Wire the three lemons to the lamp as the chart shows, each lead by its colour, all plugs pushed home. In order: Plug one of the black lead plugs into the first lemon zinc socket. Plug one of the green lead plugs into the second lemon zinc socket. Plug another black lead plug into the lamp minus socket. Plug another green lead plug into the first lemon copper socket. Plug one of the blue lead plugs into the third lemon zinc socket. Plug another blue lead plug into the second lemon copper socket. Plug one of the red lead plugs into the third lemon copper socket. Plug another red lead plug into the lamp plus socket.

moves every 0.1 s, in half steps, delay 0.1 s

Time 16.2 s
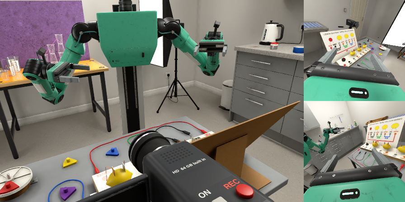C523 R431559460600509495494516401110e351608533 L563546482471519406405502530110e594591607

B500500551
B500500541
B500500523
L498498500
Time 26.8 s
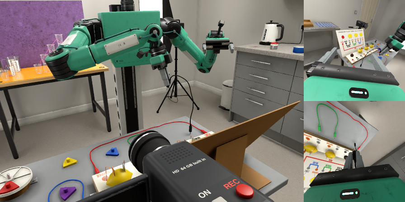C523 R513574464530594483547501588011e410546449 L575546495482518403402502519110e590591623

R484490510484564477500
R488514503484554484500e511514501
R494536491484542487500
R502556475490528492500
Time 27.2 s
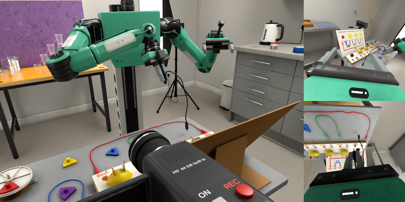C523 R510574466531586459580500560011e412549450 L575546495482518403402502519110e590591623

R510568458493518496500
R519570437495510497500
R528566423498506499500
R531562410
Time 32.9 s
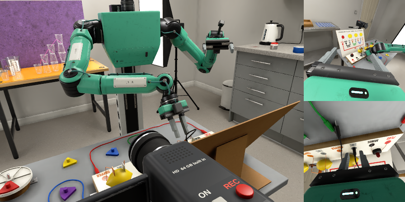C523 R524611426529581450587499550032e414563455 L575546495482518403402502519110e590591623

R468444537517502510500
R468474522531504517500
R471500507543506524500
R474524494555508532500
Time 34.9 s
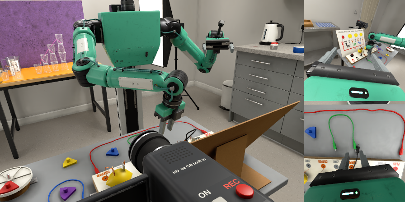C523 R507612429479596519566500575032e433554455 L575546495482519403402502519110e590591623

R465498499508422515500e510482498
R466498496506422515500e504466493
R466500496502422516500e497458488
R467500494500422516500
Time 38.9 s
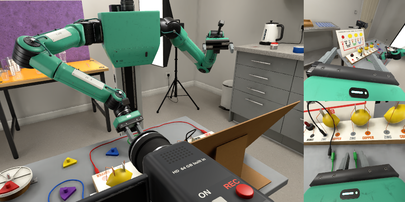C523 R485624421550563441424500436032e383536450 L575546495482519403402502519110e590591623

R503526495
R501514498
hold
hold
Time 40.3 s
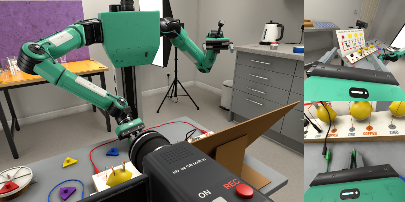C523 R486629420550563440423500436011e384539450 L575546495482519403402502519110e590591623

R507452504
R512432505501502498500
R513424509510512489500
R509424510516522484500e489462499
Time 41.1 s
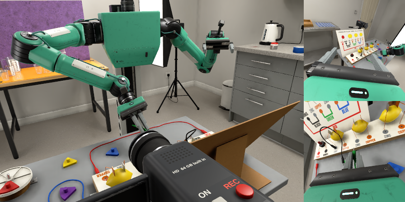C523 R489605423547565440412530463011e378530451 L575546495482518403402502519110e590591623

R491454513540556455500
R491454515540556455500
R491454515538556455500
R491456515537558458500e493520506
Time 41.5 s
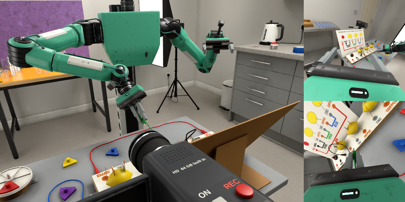C523 R488596426544568441422561512011e373535453 L575546495482519403402502519110e590591623

R491456515537558458500e497516505
R492454516536558456500e497516505
R486456518536560456500e491520506
R480458519534560456500e487520507
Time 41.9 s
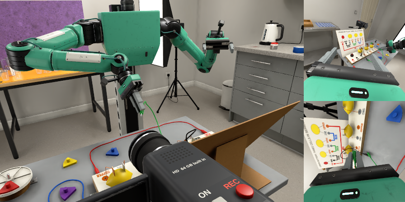C523 R486587429540571442458571557011e371539454 L575546495482519403402502519110e590591623

R472460521534560456500e484518510
R467462525534562456500
R464464528533562459500
R462466528533562459500
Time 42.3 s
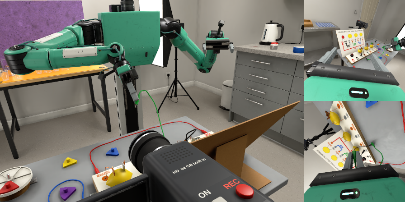C523 R480579434537573443511558581011e367543456 L575546495482519403402502519110e590591623

R461464526532562457500
R461466526531562457500
R465474523527560460500e488512511
R470488522526556465500e490514509
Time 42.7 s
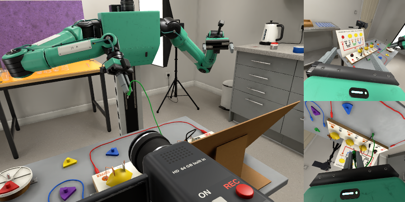C523 R472572439534576444560529575011e363546459 L575546495482519403402502519110e590591623

R482512511522546472500e492522508
R492536502517536477500
R508556484511524485500
R523568469506514490500
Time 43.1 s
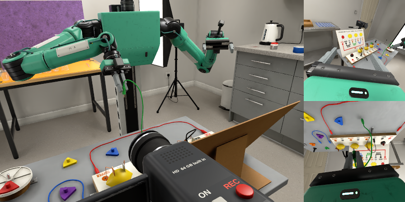C523 R470576440531578445584505554011e363552461 L575546495482519403402502519110e590591623

R539572449503508495500
R550568436
R558566426500502498500e552528487
R561562421e556522486
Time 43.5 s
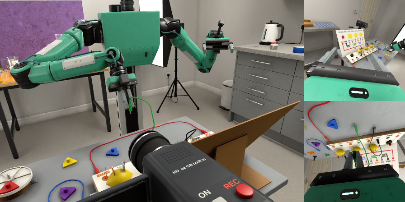C523 R479591429530578446587501549011e371560460 L575546495482519403402502519110e590591623

R562562419
R563560420
R555558431
R547552441
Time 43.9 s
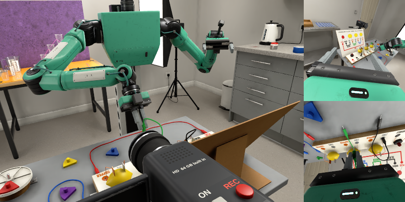C523 R492605412530578445587501549011e385565458 L575546495482519403402502519110e590591623

R534542454
R523530467
R514518480
R508510490e514498497
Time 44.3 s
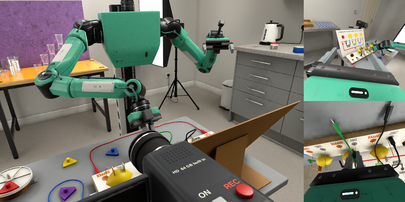C523 R499614403530578445587501549011e393568458 L575546495482519403402502519110e590591623

R501504496
hold
hold
hold
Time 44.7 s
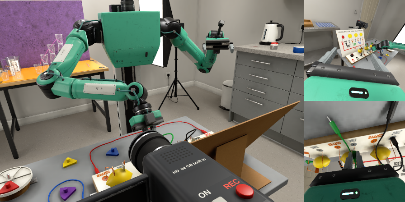C523 R499615402530578445587501549011e393568457 L575546495482519403402502519110e590591623

R499498502
hold
R499498504
hold
hold
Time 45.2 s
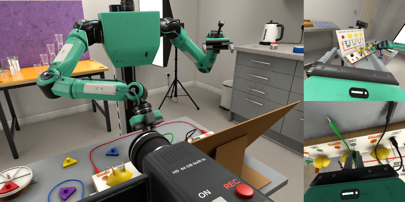C523 R500615403530578445587501549011e393568457 L575546495482519403402502519110e590591623

hold
R498500500
R498504500
R499508502500500498500
R499510502
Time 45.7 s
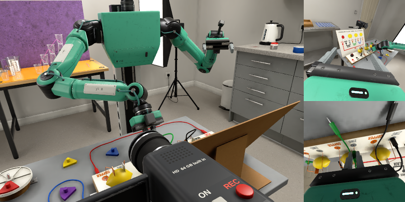C523 R500616403531578445587500549011e393568458 L575546495482519403402502519110e590591623

R497510503
R496510501
R498510500
R498510500
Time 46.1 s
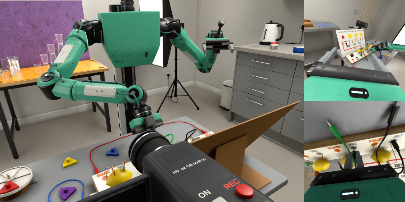C523 R499618403531577445587500549011e393569458 L575546495482519403402502519110e590591623

R498512500
R498512500
R498514500
R498516500
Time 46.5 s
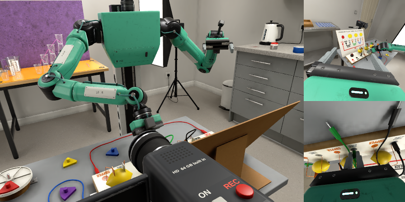C523 R500620403531577445587500549011e393570459 L575546495482518403402502519110e590591623

R498516500
R498520499
R498522499
R498524499
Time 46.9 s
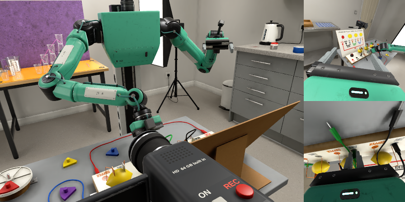C523 R500621403532577444587500549011e393571459 L575546495482518403402502519110e590591623

R498520500
hold
hold
R498512500
R497504503502500501521
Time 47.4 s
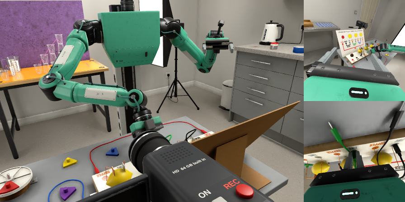C523 R500621403532577444587500549011e393572459 L575546495482518403402502519110e590591623

R499502502
R499500502
hold
hold
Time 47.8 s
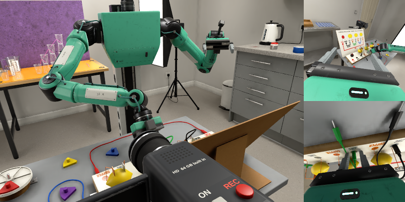C523 R500622403531577445587500549032e393571459 L575546495482519403402502519110e590591623

hold
hold
R495494505
R492486510
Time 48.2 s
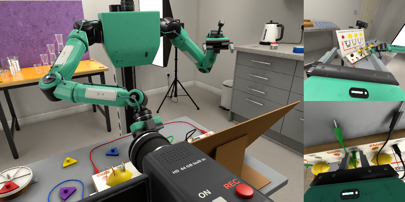C523 R500622403531577445587500549032e393571459 L575546495482519403402502519110e590591623

R486470520
R483456531e476480494
R476440543
R474430552502500501500
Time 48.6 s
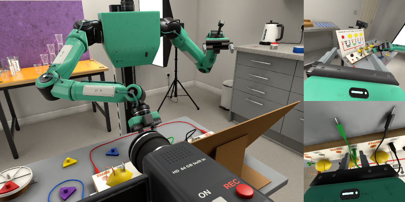C523 R497615408531577445587500549032e388568459 L575546495482518403402502519110e590591623

R479434555510500506500
R492448551519502510500
R515478544535506516500
R534504539549510525500
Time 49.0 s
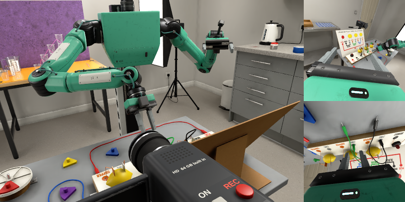C523 R494603419527584452587500548032e389563456 L575546495482518403402502519110e590591623

R554524534559510531500
R564534532565510531500
R559534529563510528500e638486500
R549524525553508524500
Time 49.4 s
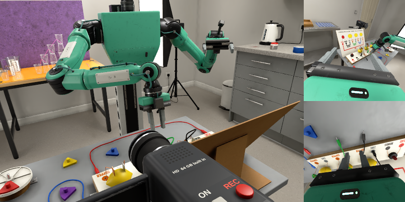C523 R505609425504600491591500542032e416561454 L575546495482519403402502519110e590591623

R533516518537506516500
R520510514523504509500
R507502504511502503500
R500500502
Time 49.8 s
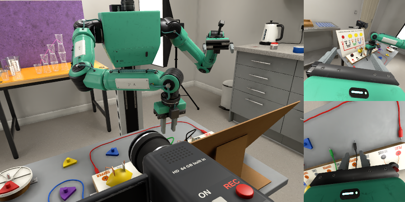C523 R512612429493599516593500538032e430560456 L575546495482519403402502519110e590591623

hold
hold
hold
R498498500
R498498499
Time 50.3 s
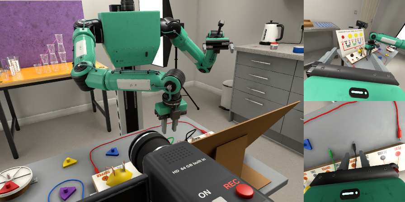C523 R512612429493598516593500538032e430560456 L575546495482518403402502519110e590591623

hold
hold
hold
R497506503
R497518505
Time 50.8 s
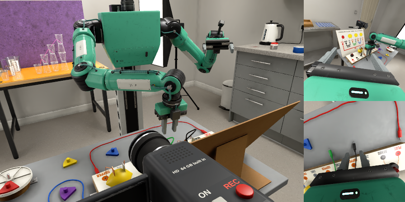C523 R512613429493598516593500538032e430560456 L575546495482519403402502519110e590591623

R496538507500502500500
R494550510
R494556510
R494552508500500500500
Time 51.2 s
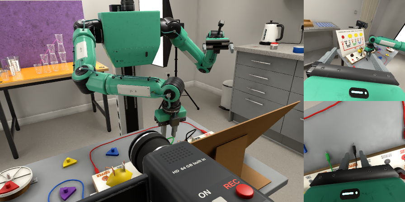C523 R511622430493598516593500537032e430565458 L575546495482519403402502519110e590591623

R496540507
R495526505
R497512505
R497506503
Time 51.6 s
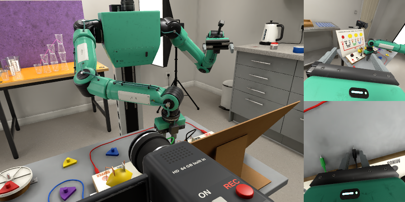C523 R511629431493598517593500537032e430568460 L575546495482519403402502519110e590591623

hold
hold
hold
R499498502500500500468
hold
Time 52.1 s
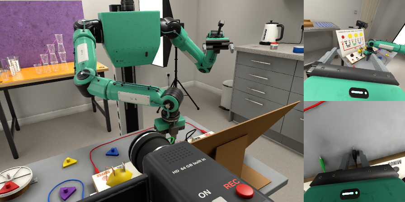C523 R511629431493598517593500537028e430568460 L575546495482519403402502519110e590591623

hold
hold
hold
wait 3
R498492500
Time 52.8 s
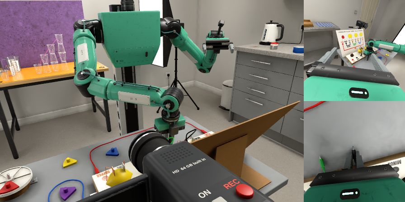C523 R511629431493598517593500537011e430568460 L575546495482519403402502519110e590591623

R498484500
R504472499493500498500
R514464497484498494500
R532458494470496487500e489484488
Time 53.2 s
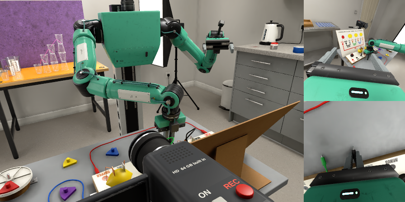C523 R513625431495599512593500538011e429567459 L575546495482519403402502519110e590591623

R548460492456494480500e487484489
R562462493442492475500
R570466491433492469500
R576466491430490466500
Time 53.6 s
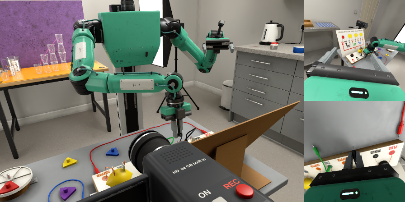C523 R525617429512596473591500542011e426565457 L575546495482518403402502519110e590591623

R577466493430490466500
R569472495436492468500
R559482496448492472500e513518511
R540496494462494479500e511518512
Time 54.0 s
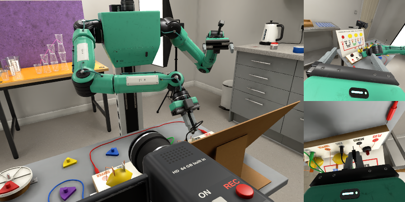C523 R540612427534570437588500548011e428568459 L575546495482519403402502519110e590591623

R524506496474496486500e511518512
R510510498485498491500
R502510500493498496500
R500506498
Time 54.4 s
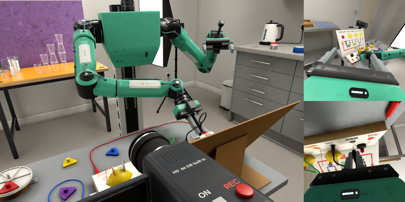C523 R543614427540558430587500550011e429571461 L575546495482519403402502519110e590591623

hold
R498498500
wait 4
R498500500
R498504500
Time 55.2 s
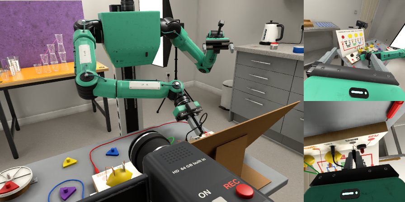C523 R544614426540558429587500550011e429571461 L575546495482519403402502519110e590591623

R498508500
R498508500
R499508502
R499508502
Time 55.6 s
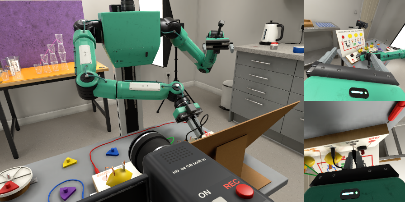C523 R544617426540558429587500550011e429572462 L575546495482519403402502519110e590591623

R499510502
R498510500
R498510500
R496512501
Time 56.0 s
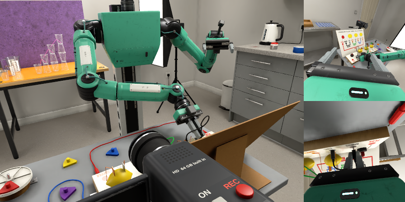C523 R544618426541558429587500550011e429573463 L575546495482518403402502519110e590591623

R496514501
R496516501
R496516501
R496520501
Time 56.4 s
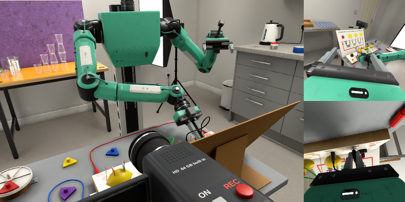C523 R544620426541557429587500550011e429574463 L575546495482518403402502519110e590591623

R496522501
R496522501
R496520501
Re504500501
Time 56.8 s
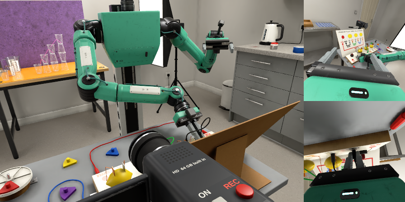C523 R544621426541557429587500550011e429575464 L575546496482518403402502519110e590591623

hold
hold
hold
R498512500
R498504500504500501521
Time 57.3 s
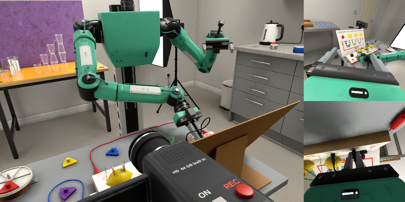C523 R544621426541557429587500550011e430574463 L575546495482518403402502519110e590591623

R498502500
hold
hold
R497494503
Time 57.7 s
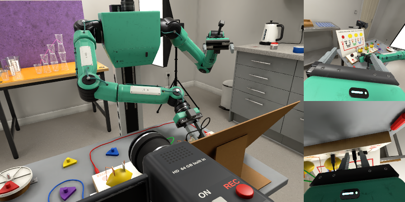C523 R544621426541558429587500550032e429574463 L575546495482519403402502519110e590591623

hold
hold
hold
R496494507
R491488515
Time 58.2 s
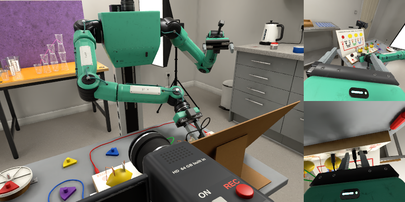C523 R544621427541558430587500550032e429574463 L575546495482519403402502519110e590591623

R483476529
R473464542e479492491
R463450559e474490488
R453442569501500504500e472488486
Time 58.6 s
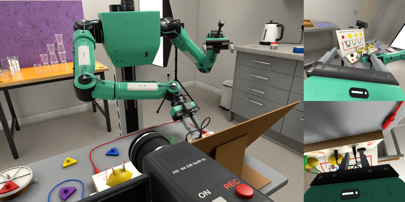C523 R539614435541558430587500550032e424573461 L575546495482518403402502519110e590591623

R440444565507502513500e471482484
R426452549514502523500e472470480
R409468525526500539500e467460475
R397482499539498548500e460452473
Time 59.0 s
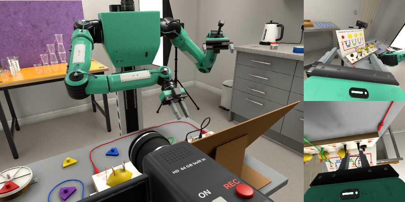C523 R524604445530570436586509550032e417568457 L575546495482518403402502519110e590591623

R391496476552494551500
R391504461561490547500
R398510447567486537500
R408514436570484526500
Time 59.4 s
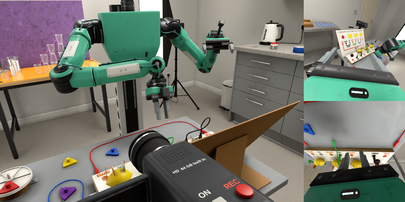C523 R502605438506596471578513561032e406560453 L575546495482518403402502519110e590591623

R419518425571484513500
R433520420566484502500
R448522422556486492500
R461520434547488488500
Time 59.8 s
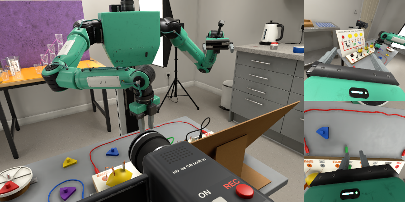C523 R488610421503598519570485570032e404558453 L575546495482519403402502519110e590591623

R475516451532492488500
R486508468518496491500
R492504485
hold
